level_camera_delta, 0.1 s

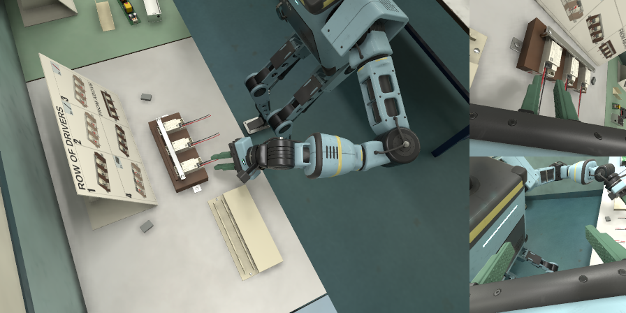R -1 656 883, 77 35 -53, -59 10 -80, 110. L 30 922 420, -77 62 16, -34 -60 72, 21. Base. Camera 1005, 8 90 43, 100 -9 0

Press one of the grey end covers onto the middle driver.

R500500500 L513492506488497488502 B500500500
